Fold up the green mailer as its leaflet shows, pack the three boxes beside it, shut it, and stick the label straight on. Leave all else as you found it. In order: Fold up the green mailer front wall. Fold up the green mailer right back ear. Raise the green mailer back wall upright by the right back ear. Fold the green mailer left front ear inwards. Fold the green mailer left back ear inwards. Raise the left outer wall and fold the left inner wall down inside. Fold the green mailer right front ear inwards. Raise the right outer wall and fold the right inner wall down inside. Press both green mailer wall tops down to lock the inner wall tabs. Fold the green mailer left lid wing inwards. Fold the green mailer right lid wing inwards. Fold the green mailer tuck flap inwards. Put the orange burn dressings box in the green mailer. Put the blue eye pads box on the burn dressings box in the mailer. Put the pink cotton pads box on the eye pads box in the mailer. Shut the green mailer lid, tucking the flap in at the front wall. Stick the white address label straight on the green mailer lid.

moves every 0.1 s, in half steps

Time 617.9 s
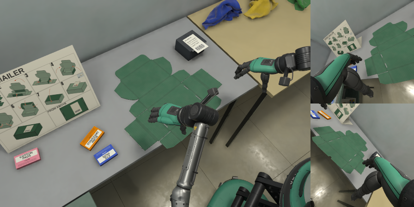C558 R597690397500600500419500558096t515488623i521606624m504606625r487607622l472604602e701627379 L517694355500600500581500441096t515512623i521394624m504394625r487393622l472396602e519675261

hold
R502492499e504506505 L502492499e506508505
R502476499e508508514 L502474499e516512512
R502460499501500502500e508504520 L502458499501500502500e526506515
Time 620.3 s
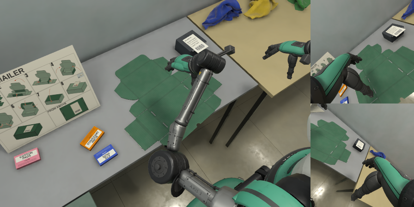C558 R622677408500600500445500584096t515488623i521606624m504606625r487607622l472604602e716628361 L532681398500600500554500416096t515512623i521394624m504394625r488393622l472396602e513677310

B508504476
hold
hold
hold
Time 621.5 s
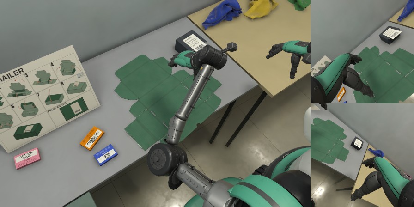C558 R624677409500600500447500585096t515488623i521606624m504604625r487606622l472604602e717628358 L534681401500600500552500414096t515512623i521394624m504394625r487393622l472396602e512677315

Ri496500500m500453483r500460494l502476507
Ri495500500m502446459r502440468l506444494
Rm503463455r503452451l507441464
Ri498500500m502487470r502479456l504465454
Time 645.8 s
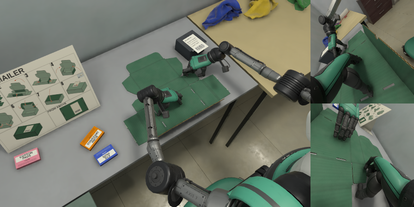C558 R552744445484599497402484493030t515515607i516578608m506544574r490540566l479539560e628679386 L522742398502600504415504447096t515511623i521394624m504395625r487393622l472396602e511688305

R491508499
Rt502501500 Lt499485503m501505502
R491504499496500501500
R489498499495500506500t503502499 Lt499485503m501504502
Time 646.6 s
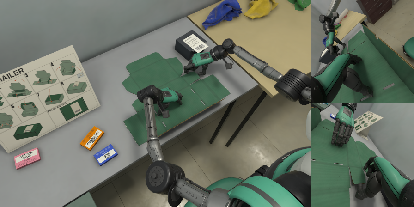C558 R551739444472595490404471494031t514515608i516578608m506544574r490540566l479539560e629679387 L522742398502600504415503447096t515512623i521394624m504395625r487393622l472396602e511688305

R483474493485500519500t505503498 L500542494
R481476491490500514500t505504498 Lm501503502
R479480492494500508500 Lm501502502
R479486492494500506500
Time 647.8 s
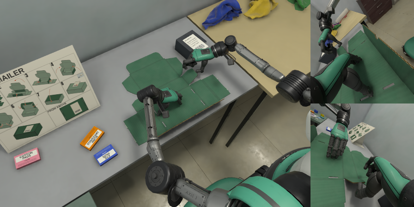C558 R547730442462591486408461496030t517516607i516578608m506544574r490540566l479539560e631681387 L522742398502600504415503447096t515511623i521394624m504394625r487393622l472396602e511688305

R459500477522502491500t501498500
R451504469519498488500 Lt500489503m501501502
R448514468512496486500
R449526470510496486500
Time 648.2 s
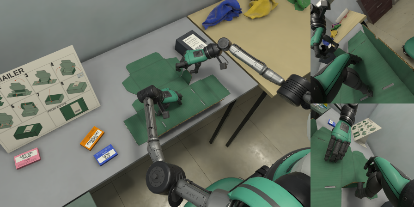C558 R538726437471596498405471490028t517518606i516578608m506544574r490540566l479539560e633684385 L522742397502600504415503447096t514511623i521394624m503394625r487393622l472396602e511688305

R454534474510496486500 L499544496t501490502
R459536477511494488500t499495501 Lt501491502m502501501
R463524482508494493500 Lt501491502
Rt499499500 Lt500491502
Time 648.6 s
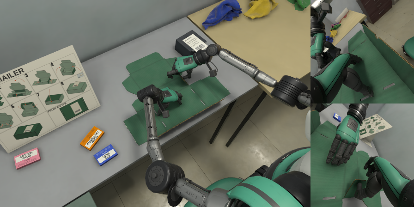C558 R531731432479598504403480485032t517514607i516578608m506544574r490540566l479539560e626684383 L522742398501600504415503447096t516512623i521394624m505394625r487393622l472396602e511687305

R492504500 L500542492
Rt499501499 Lm500500502
Lt499492502
Rt499501499 Lt499493502
R497504505499500498500 Lt499493501
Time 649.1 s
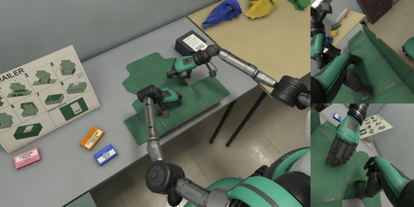C558 R530731432479598504403480484031t516515607i516578608m506544574r490540566l479539560e626683383 L522742398502600504415503447096t515512623i521394624m504394625r487393622l472396602e511687305

R495508506
R494510508 Lt499494501m500499502
hold
Rt500500499
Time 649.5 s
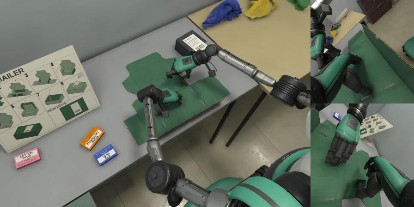C558 R530732432479598504403480484030t515516607i516578608m506544574r490540566l479539560e625682383 L522742397502600504415503447096t515512623i521394624m504394626r487393622l472396602e511687305

Lt499495501m500499501
hold
Lt499496501
Rt501500500 Lt499496500
Lm500498501
hold
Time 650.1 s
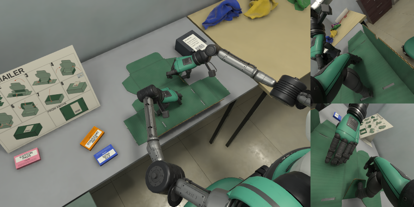C558 R530732432479598504403480484030t516516607i516578608m506544574r490540566l479539560e625683383 L522742397501600504415503447096t515512622i521394624m504394625r487393622l472396602e511687305

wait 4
Rt500499501i500501502m500500501
Rt502495508i500507510m499501513r500500503l500499501
Rt499487515i502518516m498515536r499500526l501498516
Rt495478514i504522512m498545546r497525551l499512540
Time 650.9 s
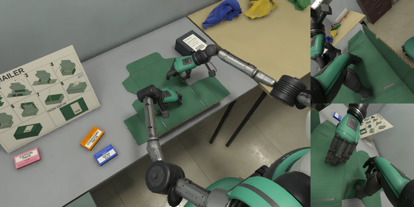C558 R530732432479598504403480484051t516506619i516594623m505551603r489538584l479536571e625683383 L522742397501600503415503447096t515512622i521394624m504394625r487393622l472396602e511687305

Rt498479507i505516504m499553533r498560548l494546545
Rm500543513r499558526l492565522
Rt502495500i502502500m500522501l495546502 Lt500496501
Rt503497499i501502500m500510499r500515498l499522493
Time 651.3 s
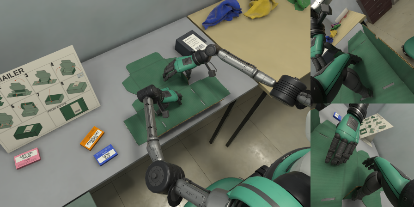C558 R530732432479598504403480484096t514488623i521605624m504604625r488599623l472599605e625683383 L522742397501600503415503448096t515512622i521394624m504394625r487393622l472396602e511687305

Rr500509498l500507496 Lm500498501
Rm500502500
R499504502t500505502i500490501m500494500r500495500l500496502
R501502502501498502500t499506502i500485501m500488500r500488500l500491504
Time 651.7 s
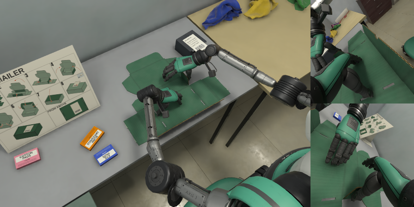C558 R530732432479598504403480484096t515488623i521599625m504602625r488602622l473597606e625683383 L522742398501600503415503448096t515512622i521394624m504394625r487393622l472396602e511687305

R501500502502498501500t500506502i500486500m500487500r500488500l500488504
R499500502502498501500i500488500m500487500r500489500l500488502
R496500501502496501500i500487500m500488500r500488500l499489500
R498500501i500487500m500488500r500488500
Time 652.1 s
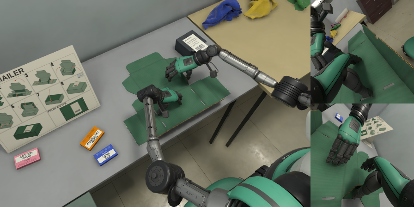C558 R531731431478597506404479481077t515491624i521581625m504585625r488585622l473580609e627684383 L522742397501600503415503448096t515512622i521394624m504394625r488393622l472396602e511687305

R498498499502498499500i500488500m500488500r500488500l500491499
R498500499502498501500i500488500m500488500r500488500l500488500
R498500501502496501500i500489500m500488500r500488500l500494500 Lm500497501
R496500501i500495500m500489500r500489500l500495500
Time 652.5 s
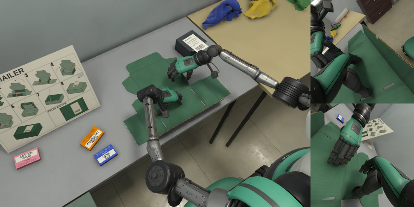C558 R531729431477597508405479479061t515492624i521566625m504569625r488570622l472570609e628685383 L522742397501600503415503448096t515512622i521394624m504394625r487393622l472396602e511687305

R496502501502498499500i500497500m500495500r500495500 Lt499496501
R496504501502496501500t500504501i500499500m500501500r500495500l500496500
R496506501t500509502i500497499m500501500r500496500l500496500
R496508499500498500500
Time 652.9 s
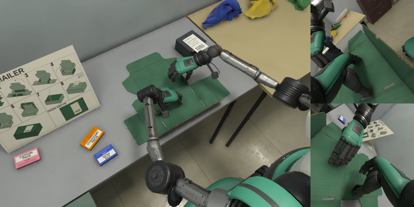C558 R531729430476597509405479477054t515496625i521564625m504567625r488563622l472565609e629686383 L522742398502600504415503448096t515512622i521394624m504394625r487393622l472396602e511687305

R496512499502496499500t500507501i500498499r500498500 Lm500496500
R494514500
R493516498500496500500i500499500
R493518498501496502500t500502500m500499499l500499500
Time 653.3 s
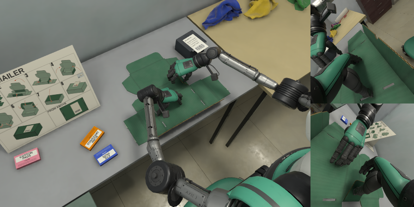C558 R530731429475596510406479473049t515501626i521562624m504567625r488562622l472564609e628686382 L522742397501600503415503447096t515512622i521394624m504394625r487393622l472396602e511687305

R493520498502496501500r500499500
R493520498t501501500i500499500m500499500
R496518499500496500500t501502500r500503500l500504500 Lm500496501
R496516501502496499500t501503500i500498500m500499500
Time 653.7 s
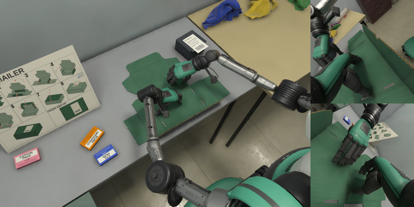C558 R529734427475596511407479470045t515504626i521561624m504566625r488563622l472565609e627687381 L522742397501600503415503447096t515512622i521394624m504394625r487393622l472396602e511687305

R501510504502494499500t501504501i500497500m500498500
R509500508502492501500t500505500m500497499
R517490514504492501500t501505500i500498499 Lt500496501m500496501
R522484516506490500500t500505500i500498499m500498500
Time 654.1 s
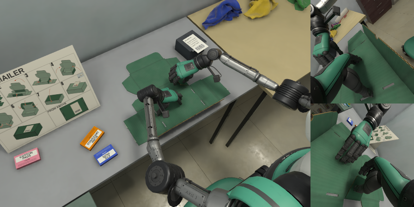C558 R532733428473596513409479464036t515510626i521558624m504563624r488565622l472567609e629687382 L522742397501600503415503447096t515512622i521394624m504394625r487393622l472396602e511687305

R524482518506488498500t500506499m500497500
R524484518507486496500t500501499i500498500m500498500r500492500l501492500
R525488520510484493500t500510498i500497501m500496500r499495500l500494500
R529496520511482488500t500510498i500502500m500501500r500502500l500502500
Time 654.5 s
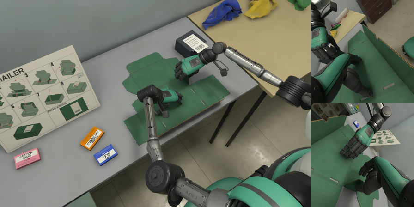C558 R538729432475595517413486453025t515517625i521555624m504559624r487560622l472561609e633686384 L522742397501600503415503448096t515512622i521394624m504394625r487393622l472396602e511687305

R532502522512480486500t500509499i500502500m500501500
R532504524514480485500t500503500i500508501m500505501
R525502520511484488500t500505501i500507502 Lm500495501
R512504511t500506500
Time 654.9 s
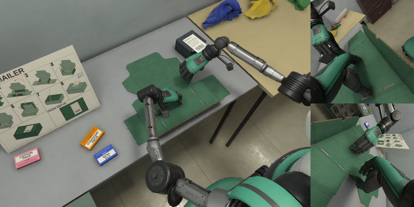C558 R545728435480595523419497442025t515523624i521563625m504563625r488565622l472567609e633682387 L522742397501600503415503448096t515512622i521394624m504394625r487393622l472396602e511687305

Rt500504500i500501500
Rt500512497i500494498m500497499
Rt499502500i500501500m499500500
Ri500502501m500501501
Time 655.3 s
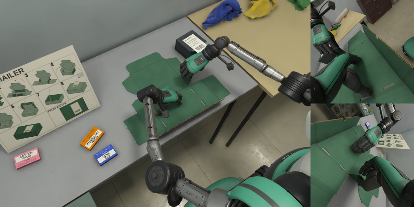C558 R545729435481595523419498441016t515532624i521562625m504563625r488565622l472567609e634682387 L522742397501600503415503448096t515512622i521394624m504394625r487393622l472396602e511687305

Rt500500501i500498501m500497501r500494500l500495500
Rt500503500m500495500
Rt500504501i500494500m500494500r500494499l501495500
Rt500504500i500494500m500494500r500494499l501495500
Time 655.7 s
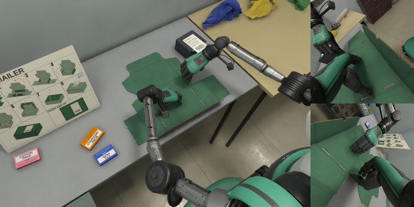C558 R545728435481595523419498441010t515533625i521558626m504558626r488558622l472561609e634682387 L522742397501600503415503448096t515512622i521394624m504394625r487393622l472396602e511687305

Rt500505500i500494500m500495500r500495500l500495500
Rt500506500i500494500m500494500r500496500l500495500
Rt500505500i500495500m500495500r500496500l500495500
Rt500504498i500496498m500499499r500495500l500494500
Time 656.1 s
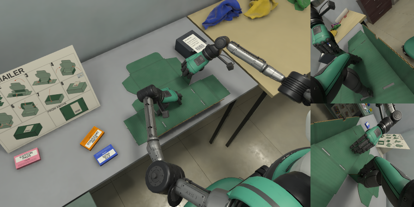C558 R545728435481595523419498441000t515537625i521553626m504552626r488552622l472555609e634682387 L522742397501600504415503448096t515512622i521394624m504394625r487393622l472396602e511687305

Rt502517493i499490495m500497497r500495500l500494500
Rt504530485i498484492m501494495
Rt505533483i498482491m501492496r501495498
Ri499481491r501494497 Lt500496501
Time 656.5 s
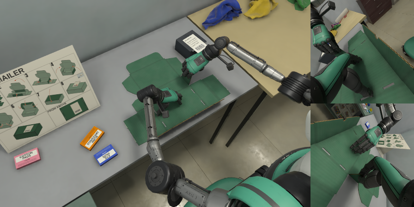C558 R545729435481595523419498441000t515540624i520552625m504552624r488550622l472550609e634682387 L522742397501600503415503448096t515512622i521394624m504394625r487393622l472396602e511687305

Lm500495500
Rt504531484
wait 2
R505504494512500507500e546524501
R512504484526500515500 Lm499494500
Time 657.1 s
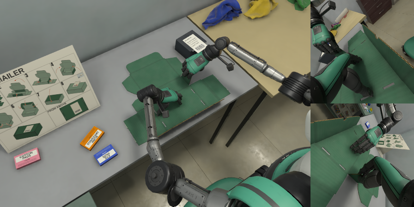C558 R545728435479594527419499441000t515539624i522552625m504551624r488549622l472549609e637684387 L522742398501600503415503448096t516512623i521394624m504394625r487393622l472396602e511687305

R516506478529500520500
R516508476529500518500 Lt499496500
R517512472522500512500
R516514470512500507500 Lt499496501
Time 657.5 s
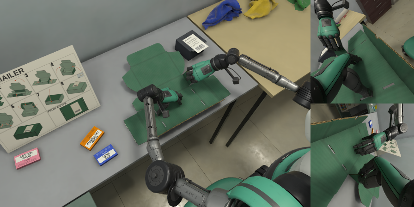C558 R549728431468583547419501442000t515539624i522552625m504551624r488549622l472549609e653693383 L522742397501600503415502448096t515512622i521394624m504391625r487393622l472396602e511688305

R517520466501502498500 Lt500495501m499497501
R516526464495504489500
R512534465487510485500 Lm498498501
R507538469482516482500m500495497
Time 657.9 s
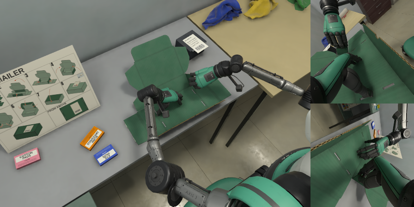C558 R552729425471582549417504444000t513539624i522551625m504550624r488549621l472549609e658695382 L522742397501600503415502448096t515512622i521394624m505391625r487393622l472396602e511688305

R501542475478524482500 Lm498499501
R494542481476530484500t508532483m500495498r501494497 Lm498500501
R490542486478532488500i498483492l501498499
R489540491479532492500 Lm499501502
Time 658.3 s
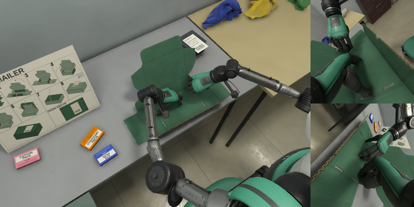C558 R551735418488591540408505461000t512539623i521552625m504551624r487550621l472550609e654697380 L522742397501600503415502448096t514512622i521394624m504391625r487393622l472396602e511688305

R495532497486522494500t510532484i499482491l500498499
Lt502496502m499502502
hold
R504520507493502498500l498499500 Lm499503501
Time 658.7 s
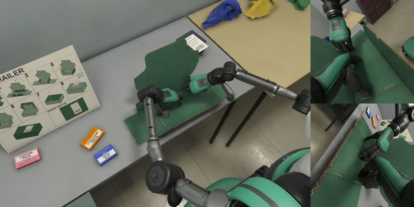C558 R550736417493592538405505469000t512540623i519552625m504551624r487550621l473549609e653697380 L523742397501600503415503448096t514512623i521394624m504392625r487393622l472396602e511688305

Lt502495501
Lt502496500
Rt511531484i500481491 Lt503495501
R502522506 Lm499503502
